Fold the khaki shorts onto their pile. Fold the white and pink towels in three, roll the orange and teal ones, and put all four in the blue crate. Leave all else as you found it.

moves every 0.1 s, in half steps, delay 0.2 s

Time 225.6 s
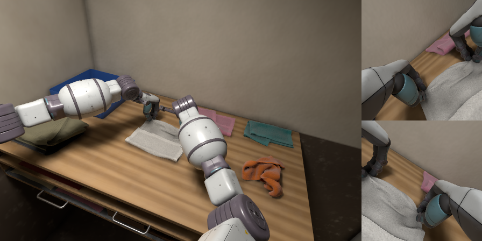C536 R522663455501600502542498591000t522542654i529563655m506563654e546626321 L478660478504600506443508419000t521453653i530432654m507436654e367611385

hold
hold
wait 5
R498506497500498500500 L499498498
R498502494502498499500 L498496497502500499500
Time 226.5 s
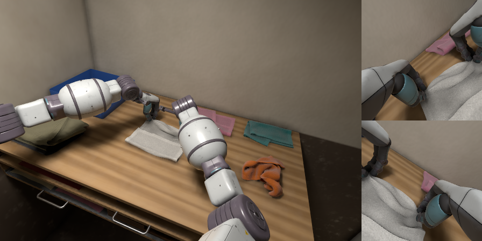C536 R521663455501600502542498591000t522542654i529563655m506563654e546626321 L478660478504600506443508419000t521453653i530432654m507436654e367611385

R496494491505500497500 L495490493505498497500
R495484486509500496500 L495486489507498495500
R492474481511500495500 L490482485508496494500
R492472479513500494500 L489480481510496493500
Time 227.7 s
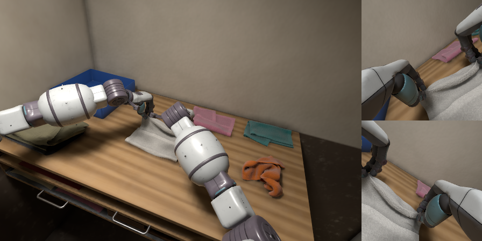C536 R518653446510597523540475588000t522543654i529563655m506563655e555631310 L473650468514596523450527418000t520453652i530432654m506436654e351615379

R494498485505500497500 L493494483505498497500
R497498492503500498500 L496494491
R499500498
L499502498500500500500
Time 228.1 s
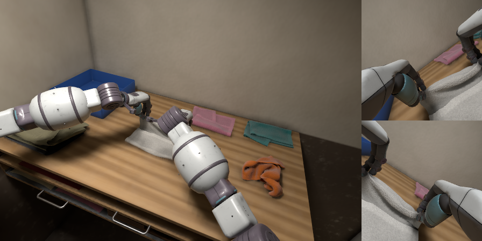C536 R516651442513595528539469587000t522543654i529563655m506563655e557633306 L471647464516595528452532418000t520453652i530432654m506436654e346617376

hold
L500502500
hold
hold
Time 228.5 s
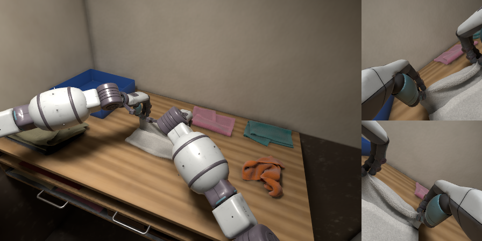C536 R516651442512595528539469587000t522543654i529563655m506563655e557634305 L471647463516595528452532418000t520453652i530432654m506436654e345617376

R498502497502500499500 L498502497502500499500
R497502492503500498500 L495502493503498498500
R495502486508500497500 L494506487507498495500
R493502480511500495500 L493508483509498496500
R490506475513500494500 L489512478511498495500
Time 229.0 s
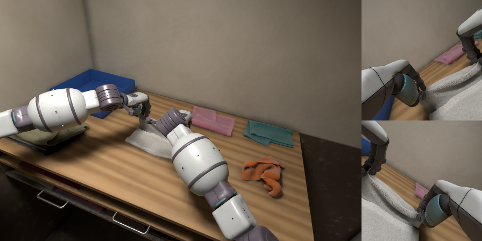C536 R516651441513594530539467586000t522544654i529563655m506563655e557634305 L470648463517594529453534419000t520453652i530432654m506436654e344617375

R489506474514500492500 L490512475514498492500
R488508472514500492500e507518468 L487514475514498492500
R488510472514500492500m501487493e507518468 L487516475514498492500
R489510474514502495500e504518470 L488514476513498494500
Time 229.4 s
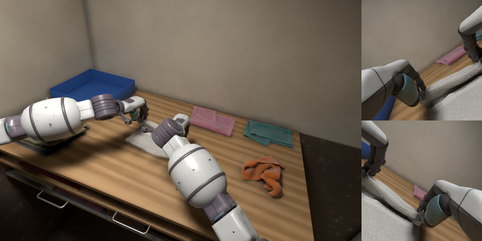C536 R514651437517591538537459583000t522544653i529564655m506563655e558638299 L468649459520591536456542421000t520453652i530432654m506436654e340622371

R489514474514500495500 L489520474513498494500
R491512477513500494500i499474488 L490518475511498492500
R491514477513500494500 L490522475513498494500
R491516477513500494500 L490522475513498494500
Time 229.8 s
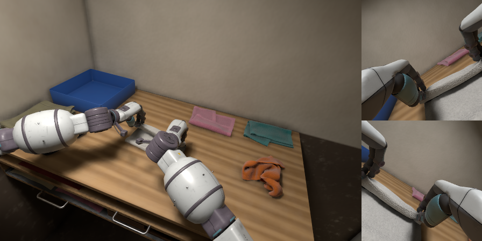C536 R512653431521585548535448578000t522544653i529564655m506563655e559642292 L466653453525585546459552425000t520453652i530432654m506436654e335628364

R493520476513500494500t504537484m501487493 L490522475513498494500e484528467
R492520479511500495500 L491520480511498495500
R493518483509500496500m502487493 L492518481509500496500
R494512487 L495514486508500497500
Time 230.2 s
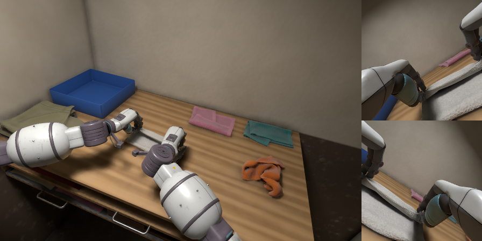C536 R510656426525580555533439572000t522544653i529564655m505562654e559646286 L464656449528580553463560429000t520452652i530432654m506436654e332634357

R497508492503500498500m502488494 L497510492
L499504498502500499500
hold
L500500500
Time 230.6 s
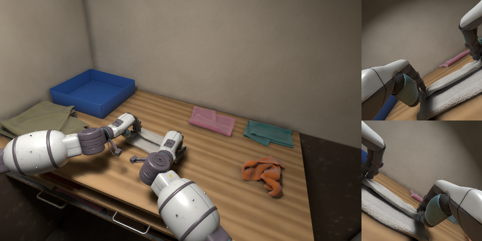C536 R509658424526577558531436570000t523545653i530564655m506562655e558649283 L463659446529577557464564432000t520452652i530432654m506435654e330638353

hold
Lt505468486m501512494
Rt502526490i499484493m502497497 Lt504479491i499512494m500505496
Rt500505497i500504499m501513500 Lt502499498i500497499m500491499
Rt499490499i501517500m500521500 Lt501513501i500487501m500486500
Rt499486500i502518499m501519500 Lt502516501i500486501m500483500
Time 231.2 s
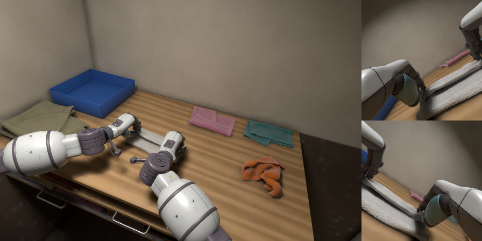C536 R509658424526577558531436570000t522545653i529564655m505560654e558649282 L463659446530577557464564432000t520452652i530432654m506435654e330638352

Rt499484501i501518498m501515500 Lt501517502i500487501m500486501
Rt500493501i500507499m501506500 Lt500508501i500495501m500494501
Ri500501500m500502500 Lt500501500i500499500
Rt500501500 Lm500501500
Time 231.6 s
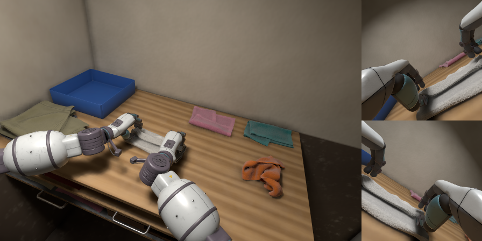C536 R509658424526577558532436570024t521536653i530580655m506580654e558649282 L463659446530577557464564432024t521464653i530419654m506420654e330638352

Rt500501500m500499500 L499500498i500501500
R499500498
L499498496
R500498497 L498498494
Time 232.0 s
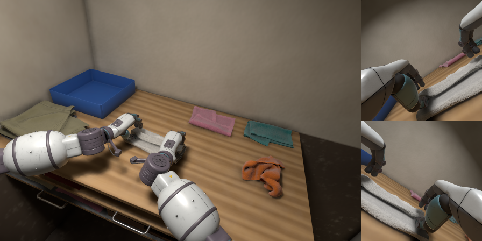C536 R509658424526577558532436570031t521532653i530584654m506584654e558649282 L463659446530577557464564432030t522467653i530416655m506417655e330638352

R500498497 L497498492
R499498496 L496498491
R498498494 L495498489
R497498492e503496498 L494498487
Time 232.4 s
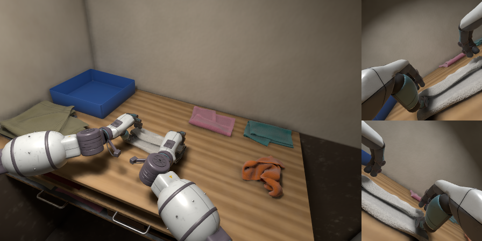C536 R509658424526577558532436570031t521533653i530583654m506584654e558649282 L462658445530577557465564432030t522467653i530416655m506417654e329638352

R495498486e505498497 L493498483
R491496480e504500492 L491496477
R489498474498500501500 L489496474498500501500
R489492474497500502500 L489490474497500502500
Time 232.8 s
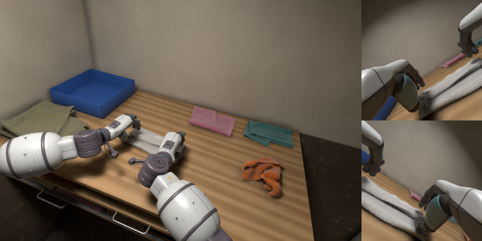C536 R509657421526577558532436570031t521533653i530583654m506583654e559648281 L461658442530577557465564432030t522467653i530416655m506417654e327638350

R489496474 L489494474
R491494477496500501500 L491494477494500502500
R492490481492500503500 L493490480492498503500
R494484485489502505500 L494484485491498504500
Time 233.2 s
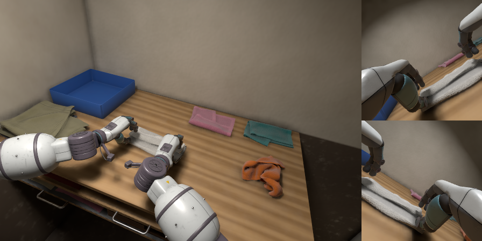C536 R506657415525578557532438571030t521533653i530583654m506583654e560649279 L459657436529578555464562431030t522467653i530416655m506417654e324636349

R495482486487502506500 L494484485487500506500e493470522
R494478487485500506500e508484519 L494478487484500509500e496464530
R495474489481500508500e508478526 L495474489481498511500e503464532
R496472491480500509500 L497474490481498511500e508468531
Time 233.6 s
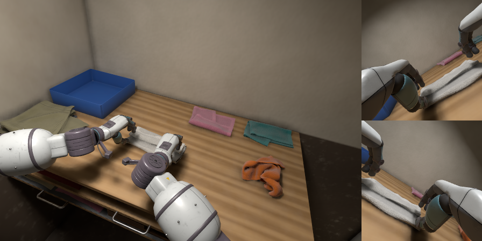C536 R505654412523583551535444575030t521533653i530583654m506583654e560649279 L457654432526583549462556426030t522467653i530416655m506417654e322633351

R498480494483500507500 L499480491484498509500
R498488497488500504500 L498486494489500505500
R499494498494500502500
R500494500 L498496501498500501500
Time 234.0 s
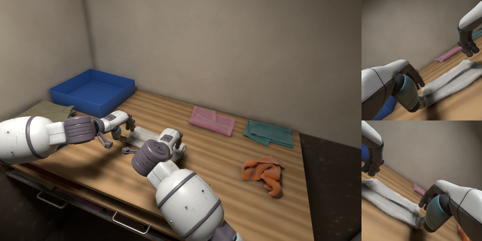C536 R504650410518590540537456582030t521533653i530583654m506583654e561645284 L456650429519590539460544419030t522467653i530416655m506417654e323626357

L500500500
hold
hold
hold
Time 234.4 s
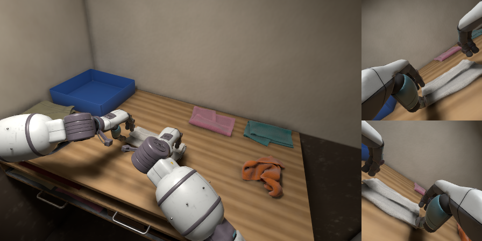C536 R504649409518591539538458582030t521533653i530583654m506583654e561644285 L456649429519591538460542419030t522467653i530416655m506417654e323626358

R501500504497498502500t500496500i500504500m500504500 L502500506496500501500t500504501i500496500m500496500
R502500513492496503500t500492500i500507500m500508500 L505500511492500503500t500507501i500493500m500493500
R506498525487496506500t500489500i500510500m500511500 L509498520487502506500t500510500i500490500m500490500
R508500531483494507500t500488500i500511500m500511500 L511498526484502509500t500512500i500489500m500489500
R507498534481492508500t500489500i500512500m500511500 L512498531483502510500t500512500i500489500m500488500
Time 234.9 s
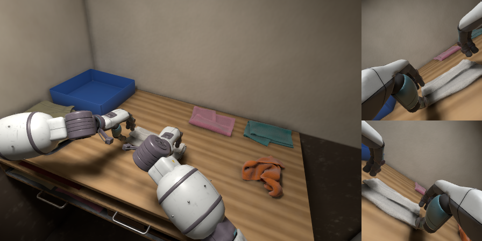C536 R504648410516592537537460584037t521529653i530587654m506587654e561644287 L456649430518592536459540418036t522470654i530413655m506413654e324625359

R505498535480494509500t500489500i500512500m500511500 L514498530480502509500t500512500i500489500m500488500
R507498534480494509500t500488500i500512500m500511500 L512498528480502509500t500512500i500489500m500489500
R506498533481494508500t500488500i500511500m500511500 L514496527483502510500t500512500i500489500m500489500
R506498533483494507500t500490500i500509500m500509500e497474537 L513498525483502510500t500510500i500491500m500491500e534480530
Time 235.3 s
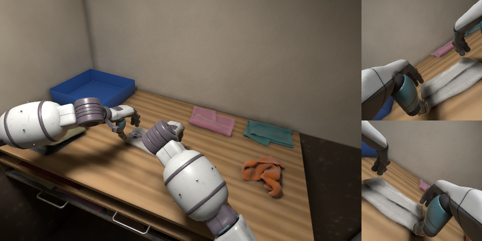C536 R505649417510597524535474590064t521516653i530601655m506601654e560640294 L459649436512596523456526414064t521484654i530400655m506399655e331622365

R505500531483494507500 L513498525481502508500e534480530
R508502531480494507500 L512504528483502510500e537484528
R505512531480494507500 L514514530483502510500
R506516533480494507500 L515520528483502510500
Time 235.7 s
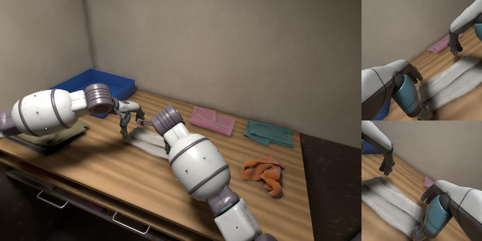C536 R506649423504599511532488594089t521503653i530613655m506612654e559635302 L461649441506599510453512412088t521497654i530388655m506388655e338618372

R506524530481494508500 L511526526483502510500
R505524524486496505500 L509528520486502508500
R503524515492498503500 L508526514491500504500
R499520506497498502500 L503522505497500502500
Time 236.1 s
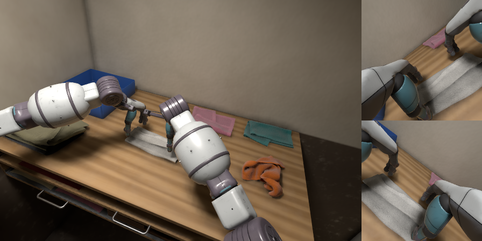C536 R507652429499600496528504596090t521502653i530613655m506613654e555631310 L463653446498600497451496413090t521498654i530388655m506387655e347617377

R499520498 L499518498
R498516494 L498516494
R498512494 L498512494
R497506492 L497506492
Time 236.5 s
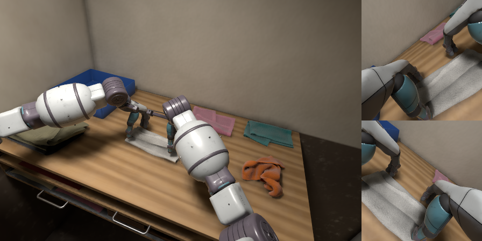C536 R507657431497600492526509596090t521502653i530613655m506613654e553631311 L464658447496600492451491413090t521498654i530388655m506387655e351618378

R496504491 L496504491
R494502487 L495502489
R494500485 L495500486
R494500485 L493500483
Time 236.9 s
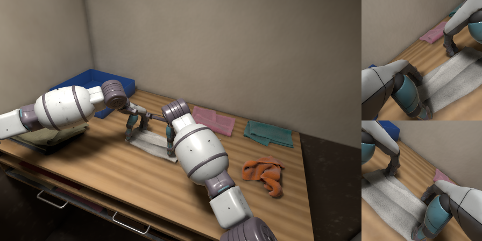C536 R506659429497600492526508596090t521502653i530613655m506613654e553633309 L464660446496600493451492413090t521498654i530388655m506387655e349619377

R493500483 L492500481
R492500481 L492500481
R493500480 L492500481
R494500485 L494500485
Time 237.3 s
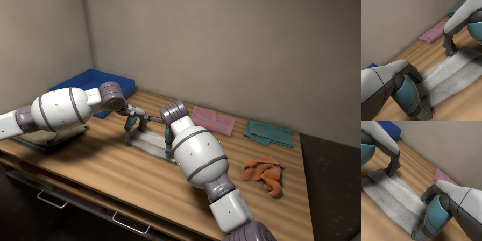C536 R505659426497600492526508596090t521502653i530613655m506613654e554634307 L463660443496600493451492413090t521498654i530388655m506387655e347619376

R497502490 L497500490
L499502496
R499500498 L499502498
hold
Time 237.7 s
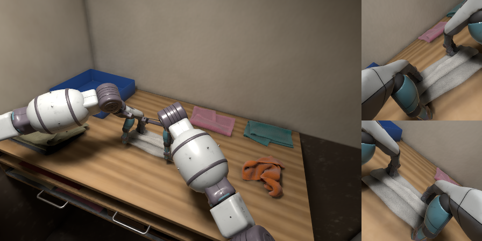C536 R504659423497600492526508596090t521502653i530613655m506613654e555635306 L461660440496600493451492413090t521498654i530388655m506387655e345619374

hold
R500500500
hold
R500500497 L499500498e497492502
R499500491 L495500493
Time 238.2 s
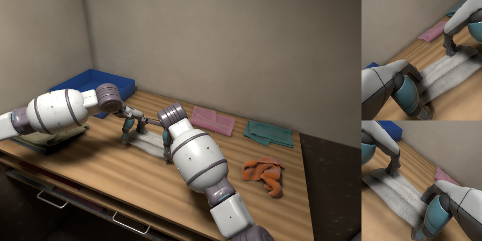C536 R503659422497600492526509596090t521502653i530613655m506613654e555635306 L461660439496600493451492413090t521498654i530388655m506387655e345620374

R498502484e509498491 L492500489
R498502480 L490504483
R497500478 L490502483
R495502476 L492502481
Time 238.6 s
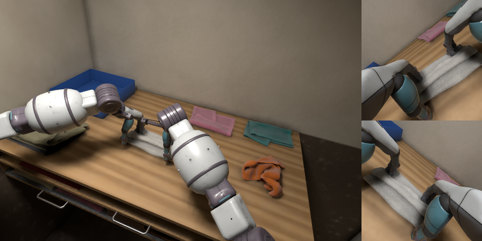C536 R503659421497600492526509596090t521502653i530613655m506613654e556635304 L460660438496600493451492413090t521498654i530388655m506387655e343619374

R497502478 L491500484
R495502479 L491500484
R492502479 L491500484
R492502479 L492502481
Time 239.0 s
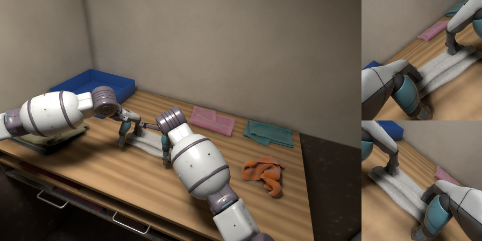C536 R503659416497600492526508596091t521502653i530613655m506613654e558636301 L458660434496600493451492413090t521498654i530387655m506387655e340619373

R492500479 L493502483
R492500479 L493502483
R491500480 L493502483
R491502480 L493500483
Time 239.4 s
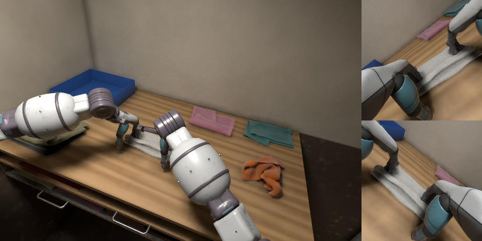C536 R501660412497600492526508596091t521502653i530614655m506613654e558638299 L457660431496600493451492413090t521498654i530387655m506387655e338619371

R492502479 L493500483
R492502479 L493500483
R492500479 L494502482
R492500481 L494500482
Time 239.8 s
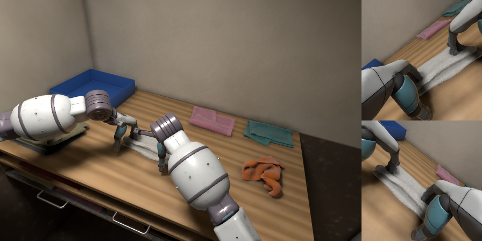C536 R499660407497600492526508596091t521502653i530614655m506613654e559639296 L455661427496600493451492413090t521498654i530387655m506387655e335619370

R494500487i499499500 L496502488
R494500492 L497500495
hold
L499500498
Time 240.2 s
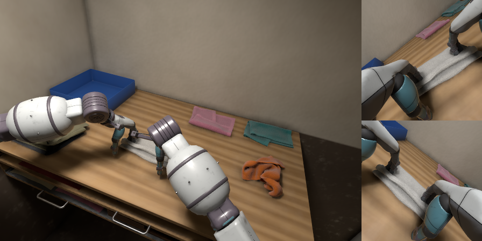C536 R498660403497600492526508596091t521502653i530614655m506613654e559640294 L454661424496600493451492413090t521498654i530387655m506387655e334620369

hold
Ri501499500
hold
R500498497e505492504 L499498498
R499494496 L498494497
R497488492 L497486492
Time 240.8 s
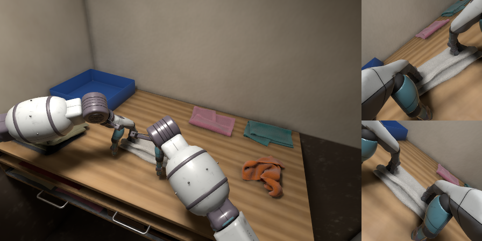C536 R498660403497600492526508596090t521502653i530613654m506613654e559640294 L454661423496600493451492413090t521498654i530387655m506387655e333620368

R496484488 L495482489
R495480486i500501500 L495482486
R495482486 L495484486
R495484486 L495486486
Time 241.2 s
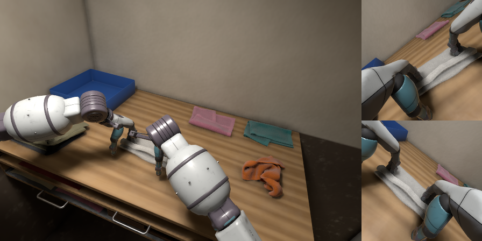C536 R497658401497600492526508596090t521502653i530613654m506613654e560639294 L453658422496600493451492413090t521498654i530387655m506387655e332619368

R494486485 L494486485
R493486483 L494488482e490488500
R493488483502500499500 L493488483502500499500
R492490481503500498500 L492490481503500498500
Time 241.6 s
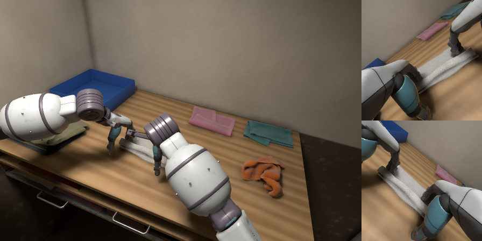C536 R496654398497600492526508596091t521502653i530613654m506613654e561639294 L452655419496600493451492413090t521498654i530387655m506387655e331618368

R491494480505500497500 L492494479505500497500
R491494477508500497500 L491492480508500497500
R492494479509500499500 L491492480508500497500
R494496485506500498500 L494496485505500497500
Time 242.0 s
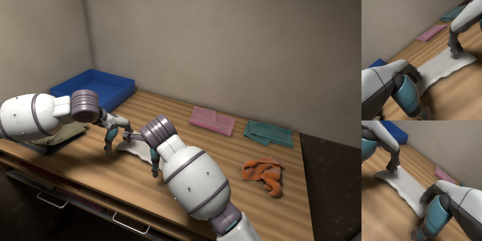C536 R495652395498600494526506596091t521502653i530613654m506613654e562639292 L451653415497600495451494413090t521498654i530387655m506387655e327616367

R497498492503500498500 L497500490503500498500
hold
L500500500
hold
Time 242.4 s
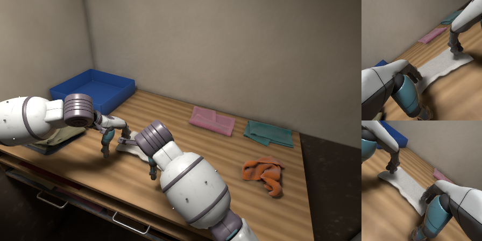C536 R493651391500600500527500596091t521502653i530613654m506613654e563640290 L449652412500600499451499413090t521498654i530387655m506387655e324616364

hold
R503500505t501502500i500497500m500497500 L503500508t500499500m500502500
R506500513500502500500t501505500i500494500m500495500 L507500517t500496500i500503500m500505500
R511500526503504500500m500495500 L512500531
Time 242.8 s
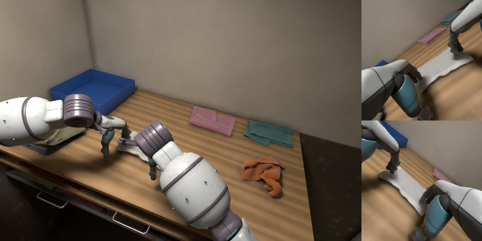C536 R493651391500600500526500596091t521502653i530613654m506613654e563640290 L449652411500600500451500413090t521498654i530387655m506387655e324616364

R517502537503506500500t500505500i500495500m500495500 L518502543t500496500m500505500
R522504545502508499500t500501500i500499500m500499500 L520504552t500497500i500503500m500504500
R522504548502508499500t500507500i500495500m500498500e495490523 L522504555t500497500
R520506545502508499500t500501500i500499500 L520504552502500499500t500497500i500503500m500501500
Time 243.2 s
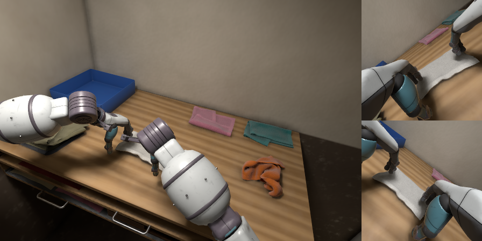C536 R495651396500600501529499596080t522507653i530607654m506608654e562640291 L451652417500600500451500413083t521494654i530390655m506392655e327617366

R519506538502508499500t500503500i500497500 L519506548t500501500i500498500e525498514
R519506533503506500500t500499500i500501500 L518508539t500494500i500502500m500502500
R514508530503506500500 L514506534t500500499i500499500m499500500
R513516525 L512514528t500498500i500503500m499500500
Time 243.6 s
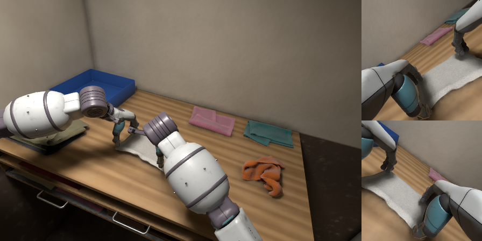C536 R500653405501600501535499594075t522510653i530605654m506606654e560638296 L456653428500600500451500413077t521491654i530392655m506394655e334618370

R511518522500504500500 L511518526t500496500m500501500
R510520517500504500500 L508522521t500500501m500499500
R506522513502504499500 L506524513t500501500
R505516507 L505516507m500499500
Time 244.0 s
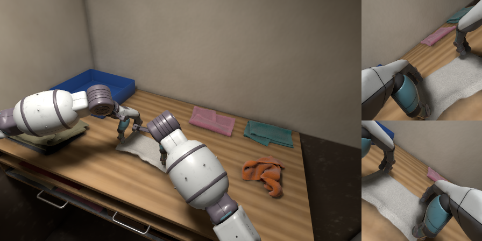C536 R503655411500600501538499593075t522510653i530605654m506606654e558638298 L459655435500600500451500413074t522489653i530394655m505395655e338618372

R502508503 L502510503
R501504502
hold
hold
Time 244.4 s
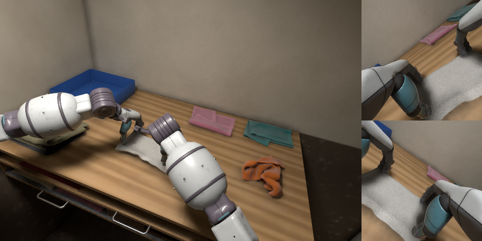C536 R504658413501600502539498592075t522510653i530605654m506606654e558639297 L460659437500600500451500413075t521490653i530394655m505394655e339620371

hold
R500502500 L500502500
R500506500 L500506500
R500512500 L500514500
R500518500 L500518500
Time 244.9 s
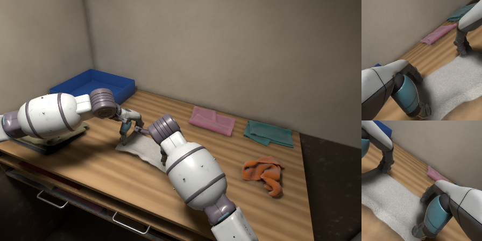C536 R504659413501600502539498592075t522510653i530605654m506606654e557639297 L460659437500600500451500413075t521490653i530394655m505394655e339620371

R500516500 L500516500
R500510500 L500510500
Lt500499500
R500504500 Li500500499
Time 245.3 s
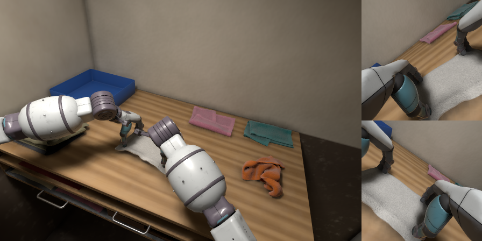C536 R504662413501600502539498592075t522510653i530605654m506606654e557641296 L460662437500600500451500413076t521491653i530394655m505394655e340621371

hold
Ri499501500m499500500
Rt499501500
Rt500503500i500497500m500498500 L500504500t500497500i500503500m500502500
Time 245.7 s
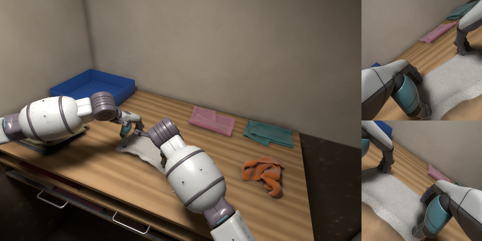C536 R504662413501600502539498592075t522510653i530605654m506606654e557641296 L460663437500600500451500413076t521490653i530394654m506394654e340621371

R500504500t500505500i500495500m500495500 Lt500495500i500506500m500505500
R500506500t500505500 L500506500
Rt500505500i500495500m500495500 Lt500495500i500506500m500505500
Rt500504500i500495500m500495500 Lt500496500i500505500m500505500
Rt500504500i500495500m500495500 Lt500496500i500505500m500505500
